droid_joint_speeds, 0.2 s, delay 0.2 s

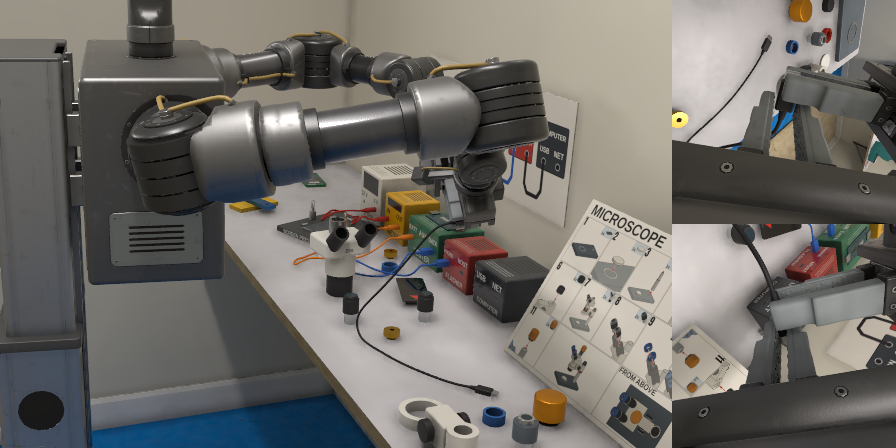R joints 103 14 -110 98 -28 -2 3, 571 80 236, 25 66 -71, 1 73 69, 8. L joints 91 39 -92 99 -46 22 145, 551 95 233, -1 -73 -69, -24 -66 71, 19. Torso joints 706. Base. Camera 4 -1352 716, 22 93 -31, 98 -22 3

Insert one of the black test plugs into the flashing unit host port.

[-0.01, 0.00, 0.00, -0.01, 0.00, 0.01, -0.01, 0.74, 0.00, 0.00, 0.00, -0.01, 0.00, 0.00, 0.00, 1.00, 0.000, 0.000, 0.000, 0.00]
